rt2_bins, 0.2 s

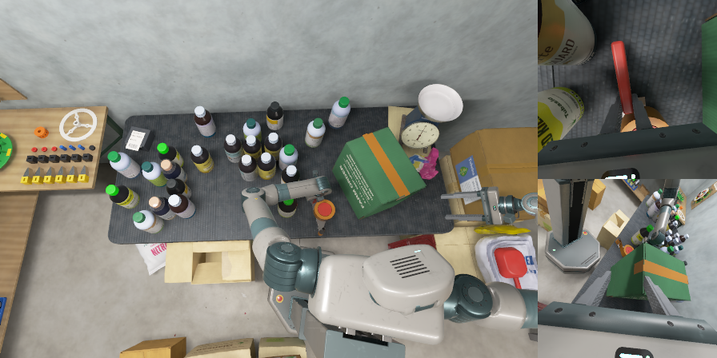R 418 -366 1165, 1 72 -69, 77 43 46, 76. L 472 114 762, 0 1 -100, 48 -88 -1, 22. Base. Camera 39 260 2279, 32 7 -95, 18 -98 -2

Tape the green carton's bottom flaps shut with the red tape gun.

0 128 128 128 128 128 128 104 128 128 126 130 128 128 152 128 128 128
